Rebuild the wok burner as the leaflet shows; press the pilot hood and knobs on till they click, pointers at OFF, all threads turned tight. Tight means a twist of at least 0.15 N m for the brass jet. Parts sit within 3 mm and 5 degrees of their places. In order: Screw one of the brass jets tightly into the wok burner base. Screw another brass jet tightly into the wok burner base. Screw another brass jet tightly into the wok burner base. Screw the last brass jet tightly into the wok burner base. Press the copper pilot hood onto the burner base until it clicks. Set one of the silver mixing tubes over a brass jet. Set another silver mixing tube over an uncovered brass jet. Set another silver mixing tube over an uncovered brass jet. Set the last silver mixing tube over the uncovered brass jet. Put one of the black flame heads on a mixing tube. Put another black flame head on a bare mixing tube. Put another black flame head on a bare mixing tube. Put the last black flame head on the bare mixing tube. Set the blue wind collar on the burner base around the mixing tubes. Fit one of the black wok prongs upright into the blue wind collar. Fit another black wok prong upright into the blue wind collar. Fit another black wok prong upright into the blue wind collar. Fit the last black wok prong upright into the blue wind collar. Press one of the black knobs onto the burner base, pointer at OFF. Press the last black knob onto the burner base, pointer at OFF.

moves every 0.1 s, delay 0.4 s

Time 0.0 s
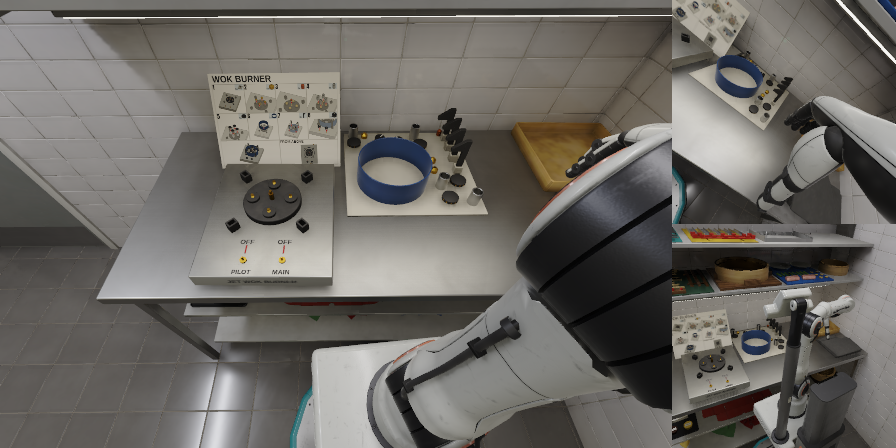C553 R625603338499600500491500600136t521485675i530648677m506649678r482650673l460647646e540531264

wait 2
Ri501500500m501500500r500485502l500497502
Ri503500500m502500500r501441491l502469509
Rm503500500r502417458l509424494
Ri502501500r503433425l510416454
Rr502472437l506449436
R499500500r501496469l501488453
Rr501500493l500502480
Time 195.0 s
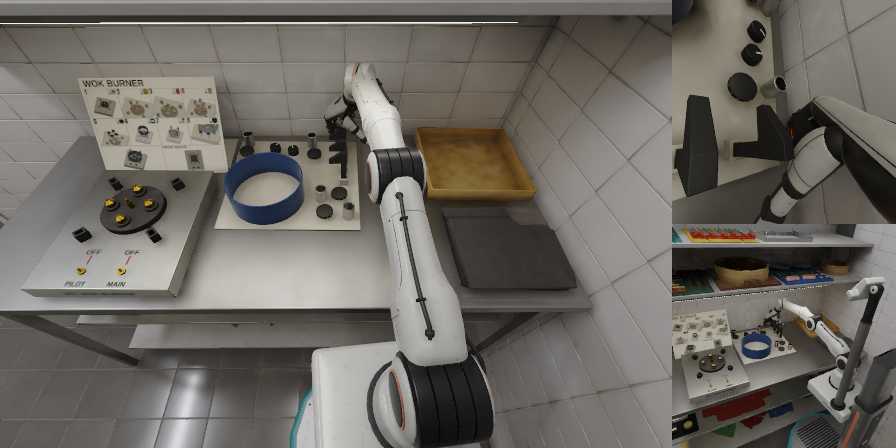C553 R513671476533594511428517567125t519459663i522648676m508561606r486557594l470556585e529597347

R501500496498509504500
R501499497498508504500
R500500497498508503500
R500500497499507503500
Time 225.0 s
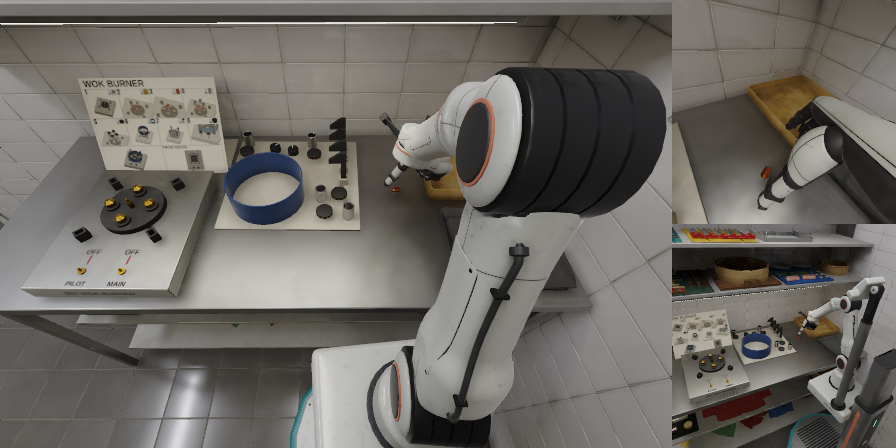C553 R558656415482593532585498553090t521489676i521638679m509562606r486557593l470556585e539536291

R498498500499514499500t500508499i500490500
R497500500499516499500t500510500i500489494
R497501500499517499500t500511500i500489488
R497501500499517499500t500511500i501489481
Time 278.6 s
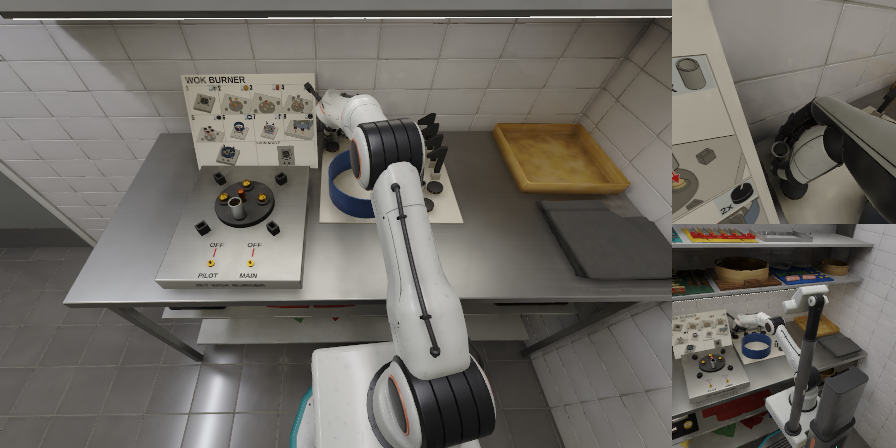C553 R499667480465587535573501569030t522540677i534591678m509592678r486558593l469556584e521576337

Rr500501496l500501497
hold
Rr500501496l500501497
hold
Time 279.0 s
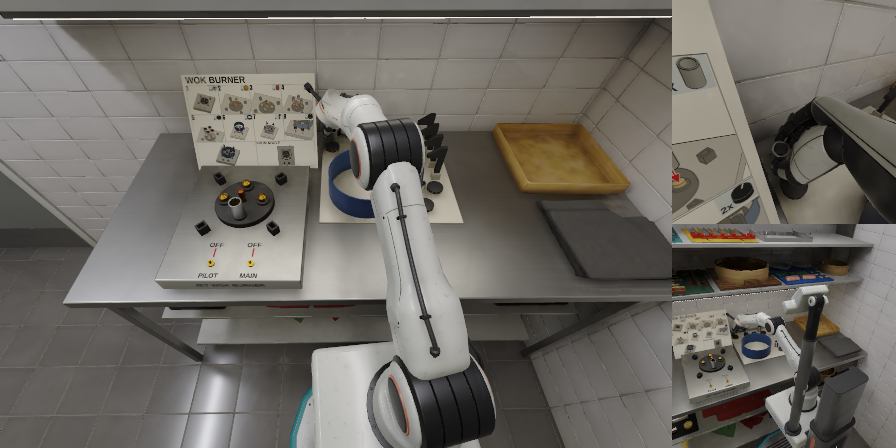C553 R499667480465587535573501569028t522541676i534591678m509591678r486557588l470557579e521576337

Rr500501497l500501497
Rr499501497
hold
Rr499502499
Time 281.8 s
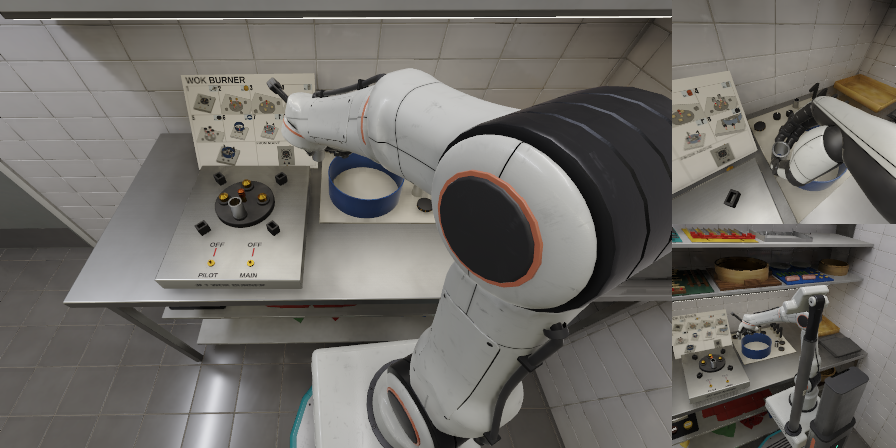C553 R489629405467586538575500566028t522541676i534591678m509591678r485561580l469560572e531532275

R437510512498501500500
R437510517
R443509517499500501500
R450506515
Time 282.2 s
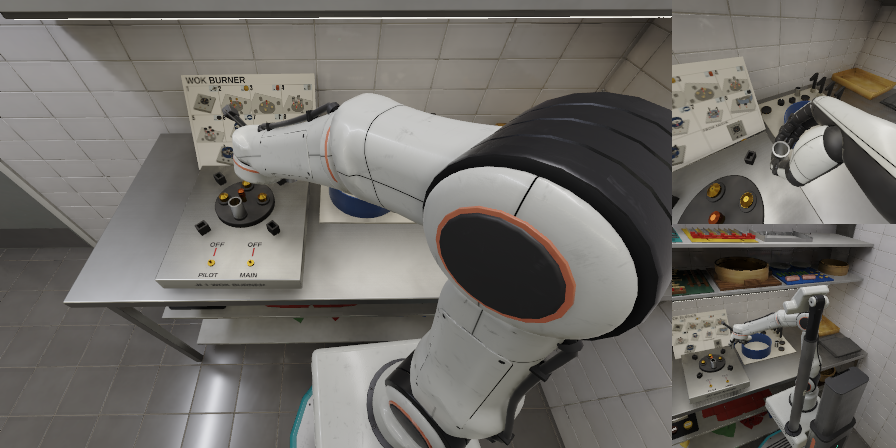C553 R469633392468586538576499565028t522541677i534591678m509591678r485561580l469560572e529532272

R466506510t501514496
R483508505
R496508501
R501503499501500501500
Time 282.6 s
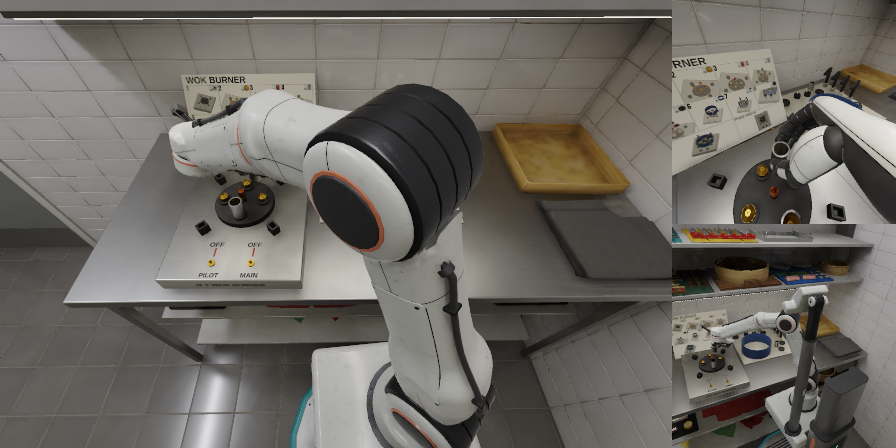C553 R444637399469588537577500563028t522541677i534591678m509591678r485561580l469560572e512538286

hold
R501498499
hold
R501500500
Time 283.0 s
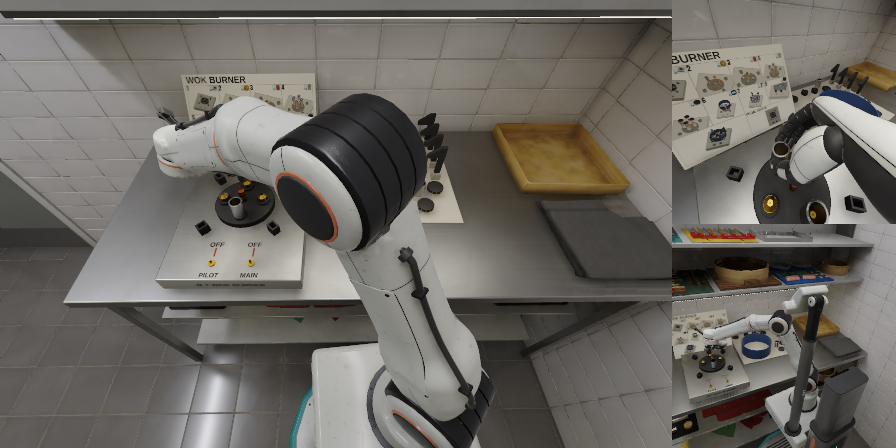C553 R436641401469587537577501563028t522541676i534591678m509591678r485561580l469560572e504543291

R501503499
R501506499
R501508499
R502508499
R502508499
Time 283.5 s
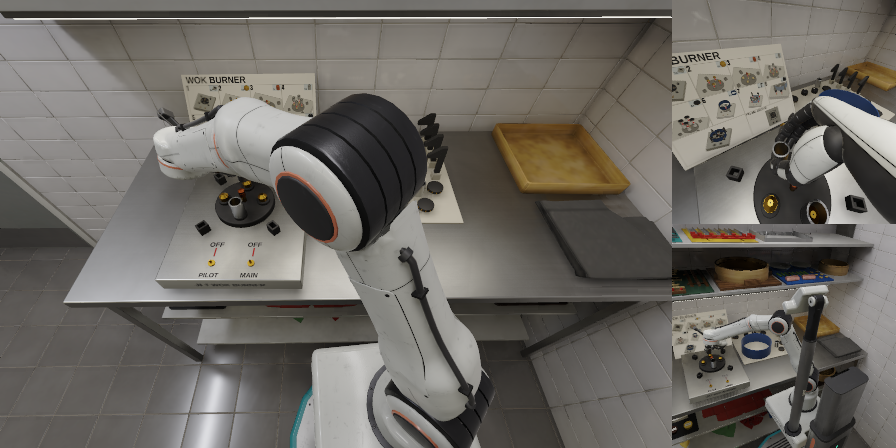C553 R436641401469587538577501563028t522541676i534591678m509591678r485561580l469560572e504543292

R501507499
R501509499
R502509499
Rt498515497
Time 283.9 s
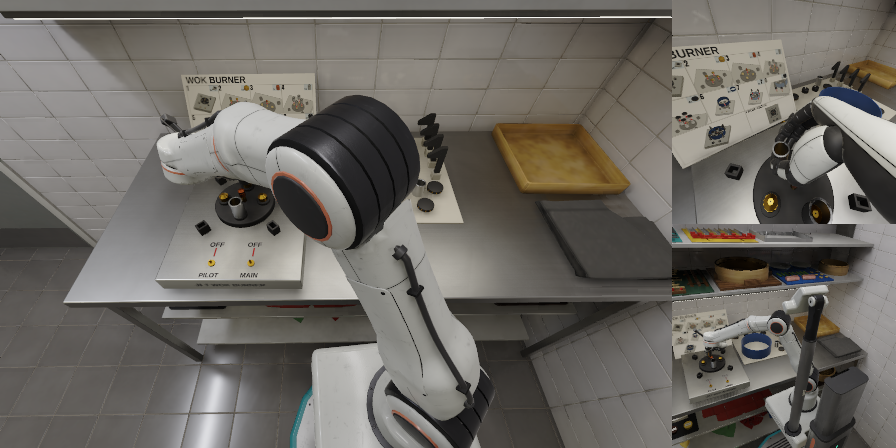C553 R436644401469587538577501563028t522541676i534591678m509591678r485561580l469560572e503544292

hold
hold
hold
R501497500t501508498i499496499m500497499
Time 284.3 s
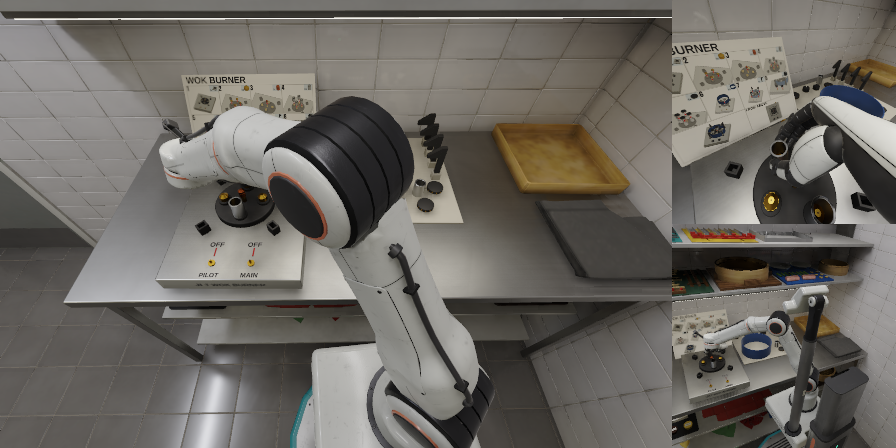C553 R436647402468587538577500563028t524540676i534590678m509589677r485561580l469560572e502544293

R501496500t501500500i500501500m500499500
Rt500499500m500501500
R501497499t500499500i500502500m500502500
Rt500498500i500502500m500503500
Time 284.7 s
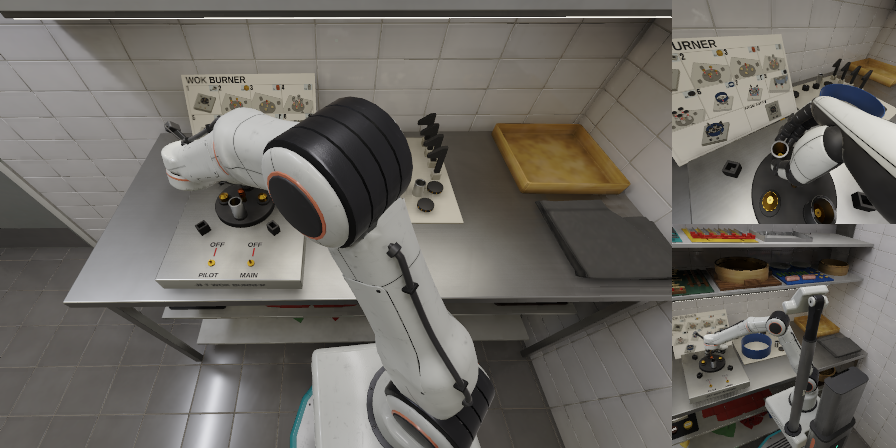C553 R436648401469587538577501563028t521541677i533590678m509590678r485561580l469560572e502545293

Rt500497500i500503500m500503500
Rt500495500i500506500m500506500r500499502l501497503
Rr500497509l501497505
R501500499r500499507l501497508
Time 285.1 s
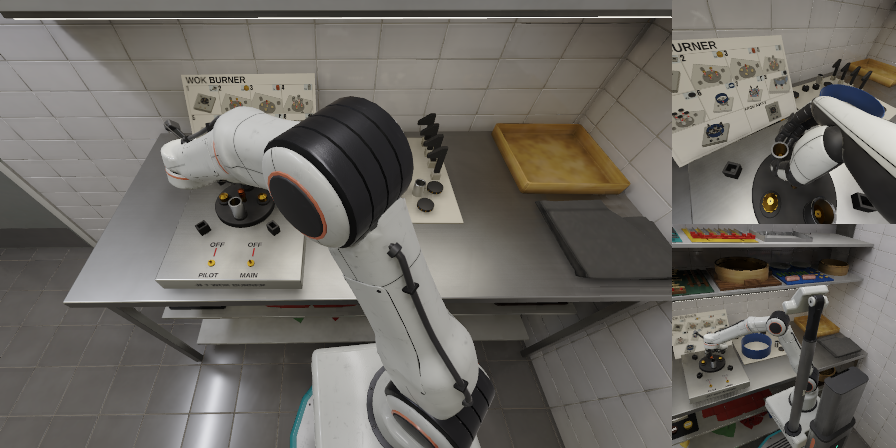C553 R436647402469587538577501563032t521539677i533592678m509592678r485561580l469560572e502544293

R502500498r500499504l501499506
Rr500500503l501500505
R501499499r500500503
Rr500500503l500500503
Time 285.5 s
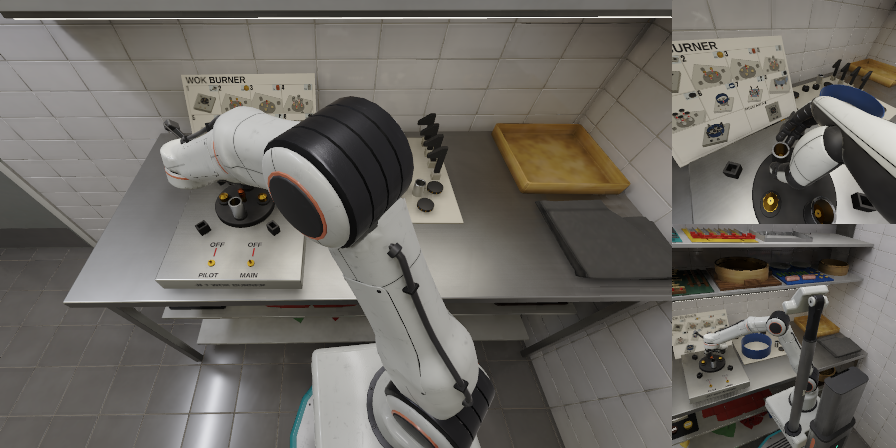C553 R436647402469587538577501563043t521534677i533598678m509598678r486559583l469557575e502544293

Rr500500503
R501495499t501496500i500504500m500504500
R502488499r500499502
R505479500500499500500t500497500
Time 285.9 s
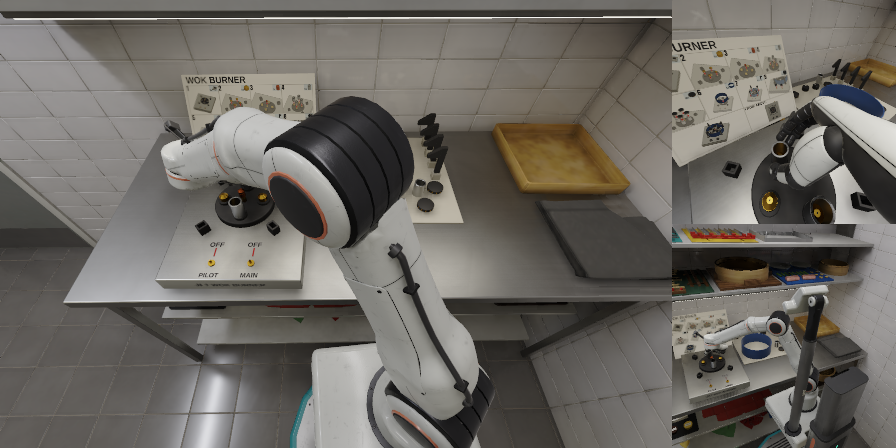C553 R436647401469587538577501563044t521534677i533599678m509599678r486558590l470556582e502544293

R510470501499498500500
R522469502498495499500
R538474503497492497500
R553485505496489496500
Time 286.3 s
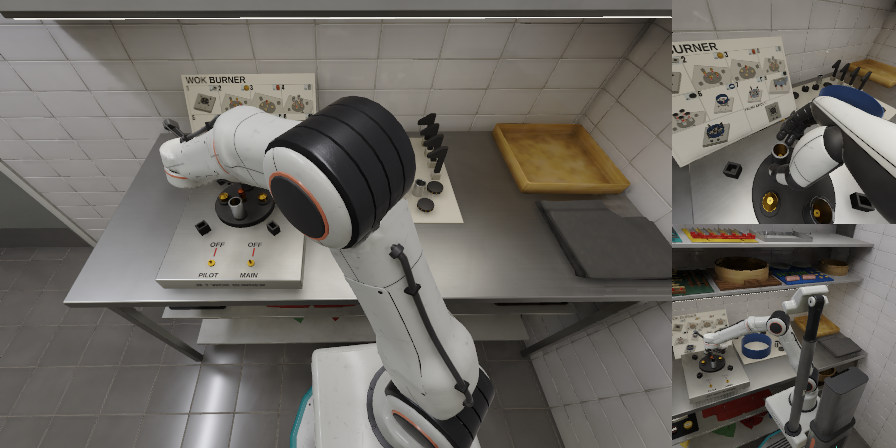C553 R436645401469587538577500563050t521531677i533602678m509602678r486558593l469556584e503544293

R560495506496488495500
R562502506496488495500
R563504506496487495500
R562504505496488494500
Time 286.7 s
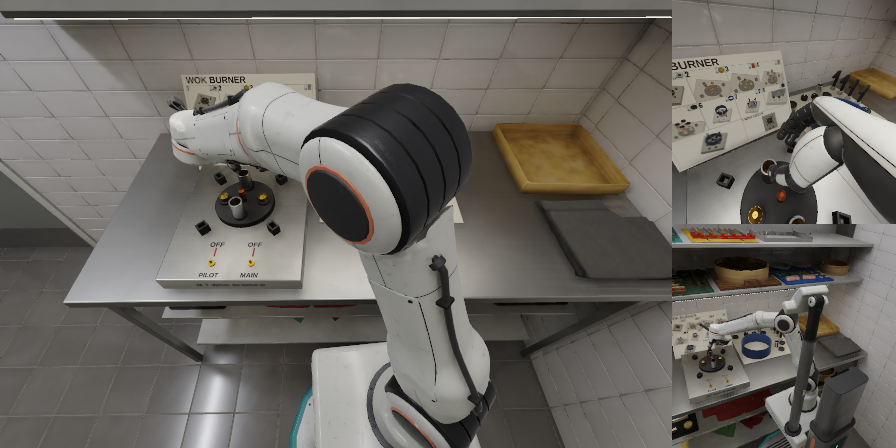C553 R446634402468589533573501569052t521530677i533603678m509603678r486557593l469556584e513538288

R562503505496488493500
R557503505497489494500
R553503505498490494500
R548503504499490494500
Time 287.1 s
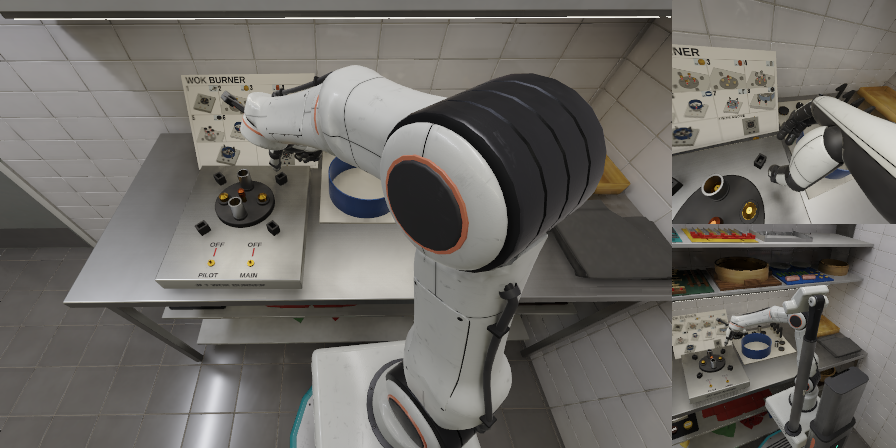C553 R471634405469593520557501582052t521530677i533603678m509603678r486557593l469556584e526534281

R544503503499491495500
R542503503498492495500
R540502503499492495500
R538502503499492495500
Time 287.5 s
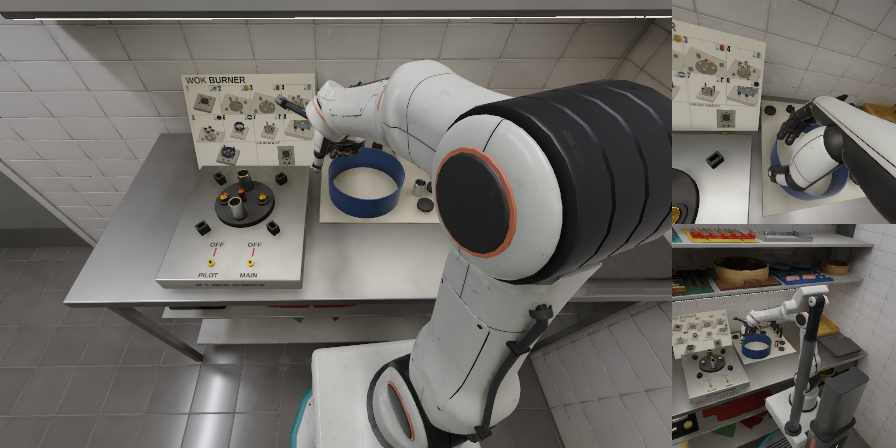C553 R496636407474596510542502591052t521530677i533603678m509603678r486557593l469556584e532533278

R539502503499492495500
R538502503499492495500
R539503503500492495500
R540503503500492495500
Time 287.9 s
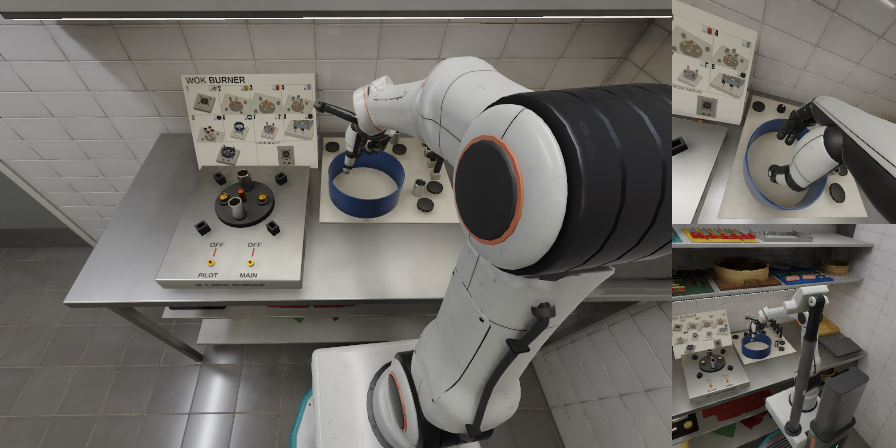C553 R514638408479598505529501596052t521530677i533603678m509603678r486557593l469556584e535533279

R541503502500492495500
R542503502500491495500
R545503503500491495500
R547508503500490495500
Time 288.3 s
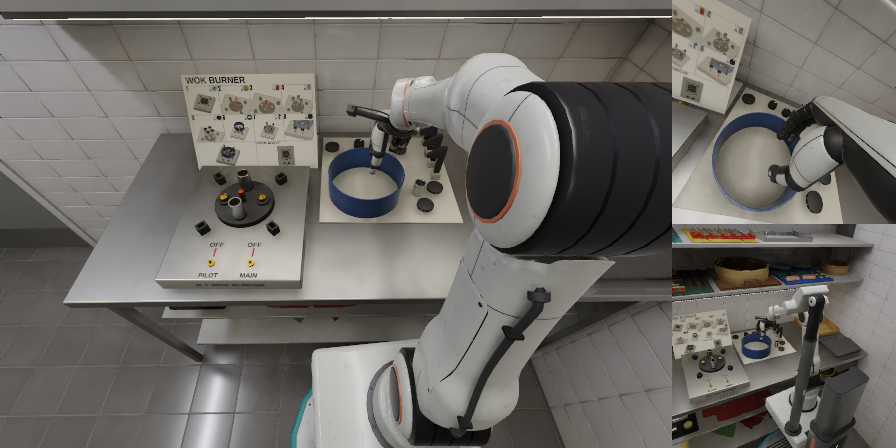C553 R531640409485599501517501599052t521530677i533603678m509603678r486557593l469556584e538533281

R547514503500490494500
R539524502500492495500
R525531501501495496500
R513530499501497498500
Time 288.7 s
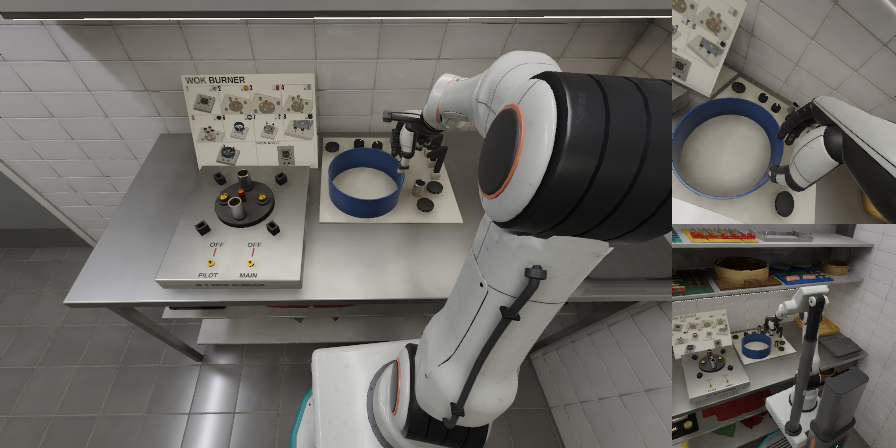C553 R550641411492600499504501600052t521530677i533603678m509603678r486557593l469556584e542534286

R505523499
R501513499
R499505498
hold
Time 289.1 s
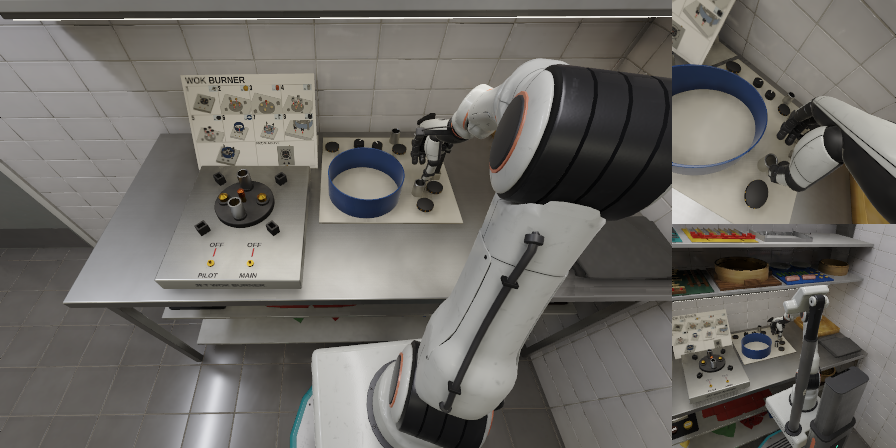C553 R566651412498600499491501600052t521530677i533603678m509603678r486557593l469556584e548538294

hold
hold
hold
hold
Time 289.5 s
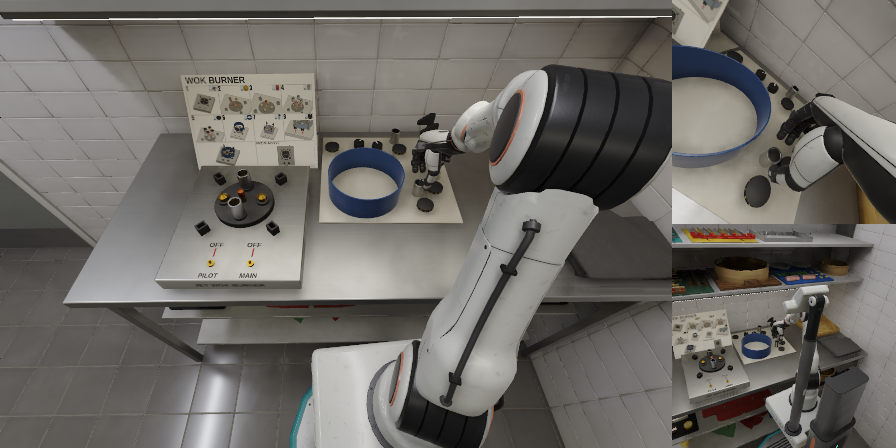C553 R568658412499600499490501600052t521530677i533603678m509603678r486557593l469556584e549539297

R499499500
hold
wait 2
R500504498500500499500t500507500i500494500m500494500
R499510497
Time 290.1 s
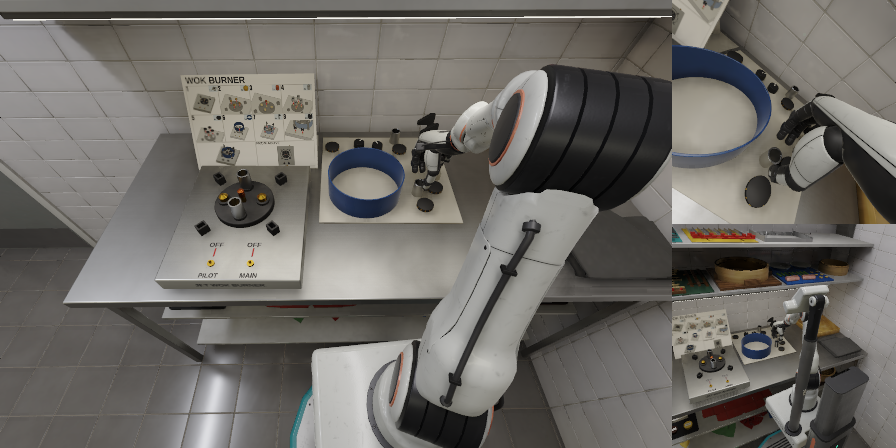C553 R567658412499600499490501600052t521530677i533603678m509603678r486557593l469556584e549539297

R499514498t500506500i500494500m500494500
R500515499t500505500i500494500m500494500
R500513499t500505500i500494500m500494500
R500510498t500505500i500494500m500494500
R500505498t500505500i500494500m500499500
